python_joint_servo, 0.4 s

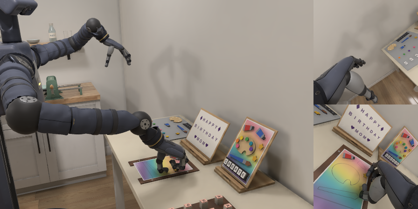R joints 43 77 -58 90 68 -40 20, 542 -495 2, 0 0 -100, 100 -4 0, 13, tips 17 27 106, 17 67 107, 7 43 74, -10 41 66, -21 40 59. L joints 98 49 -71 120 72 -96 67, 498 168 280, 0 0 -100, -100 0 0, 96, tips 15 12 123, 21 -106 124, 4 -106 125, -13 -107 122, -28 -104 102. Torso joints 634. Camera 254 -1282 495, 28 91 -29, 95 -30 -4
right.servo_j([0.747, 1.347, -1.007, 1.566, 1.190, -0.704, 0.353])
right.gripper.move(0.013)
right.move_thumb(0.017, 0.027, 0.106)
right.move_index(0.017, 0.067, 0.107)
right.move_middle(0.007, 0.043, 0.074)
right.move_ring(-0.010, 0.041, 0.066)
right.move_little(-0.021, 0.040, 0.059)
left.servo_j([1.704, 0.848, -1.241, 2.093, 1.250, -1.676, 1.172])
left.gripper.move(0.096)
left.move_thumb(0.015, 0.012, 0.123)
left.move_index(0.021, -0.106, 0.124)
left.move_middle(0.004, -0.106, 0.125)
left.move_ring(-0.013, -0.107, 0.122)
left.move_little(-0.028, -0.104, 0.102)
torso.move(0.634)

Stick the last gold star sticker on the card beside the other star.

right.servo_j([0.784, 1.318, -0.987, 1.624, 1.129, -0.791, 0.424])
right.gripper.move(0.008)
right.move_thumb(0.017, 0.028, 0.107)
right.move_index(0.018, 0.065, 0.108)
right.move_middle(0.007, 0.043, 0.075)
right.move_little(-0.021, 0.039, 0.060)
left.servo_j([1.704, 0.848, -1.241, 2.091, 1.250, -1.676, 1.171])
